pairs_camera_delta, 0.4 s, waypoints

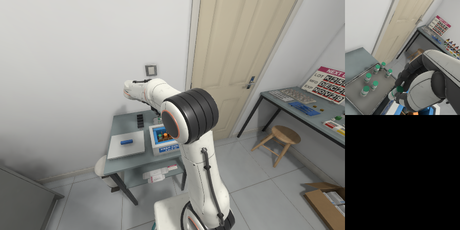R -83 -13 814, 3 69 73, 87 -38 32, 12, tips 21 51 176, 34 85 178, 8 82 178, -14 60 80, -31 59 72. Base. Camera 710, 0 -76 -65

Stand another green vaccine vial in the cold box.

position x=+25 y=+47 z=-61 rotation rx=+1.4 ry=+9.5 rz=+7.5 grip=-12 thumb thumb_x=+1 thumb_y=+9 thumb_z=-2 index index_x=-1 index_y=-5 index_z=-2 middle middle_x=+1 middle_y=-3 middle_z=-1 ring ring_x=+0 ring_y=+1 ring_z=+0 little little_x=+1 little_y=+0 little_z=+0
